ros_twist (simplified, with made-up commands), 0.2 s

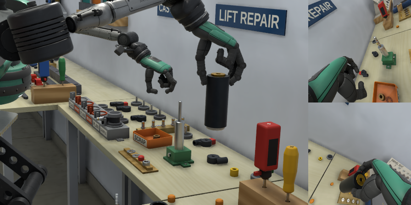R 608 -180 325, 2 -2 -100, 99 16 1, 44, tips 16 17 124, 23 76 125, 6 76 125, -10 43 56, -22 41 51. L 501 332 173, 16 -6 -98, -88 44 -17, 16, tips 17 -25 106, 17 -68 108, 7 -44 74, -10 -40 66, -22 -39 60. Camera 444 -1297 535, 2 97 -23, 100 -1 2

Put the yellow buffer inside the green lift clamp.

right_twist: {linear: {x: 0.000, y: 0.000, z: 0.000}, angular: {x: 0.00, y: 0.00, z: 0.00}}
right_gripper: {position: 0.029}
right_thumb: {thumb_x: 0.000, thumb_y: 0.000, thumb_z: 0.000}
right_index: {index_x: 0.000, index_y: 0.000, index_z: 0.000}
right_middle: {middle_x: 0.000, middle_y: 0.000, middle_z: 0.000}
right_ring: {ring_x: 0.000, ring_y: 0.000, ring_z: 0.000}
right_little: {little_x: 0.000, little_y: 0.000, little_z: 0.000}
left_twist: {linear: {x: 0.118, y: -0.159, z: 0.112}, angular: {x: -0.08, y: 0.11, z: 0.47}}
left_gripper: {position: 0.016}
left_thumb: {thumb_x: 0.000, thumb_y: 0.000, thumb_z: 0.000}
left_index: {index_x: 0.000, index_y: 0.000, index_z: 0.000}
left_middle: {middle_x: 0.000, middle_y: 0.000, middle_z: 0.000}
left_ring: {ring_x: 0.000, ring_y: 0.000, ring_z: 0.000}
left_little: {little_x: 0.000, little_y: 0.000, little_z: 0.000}
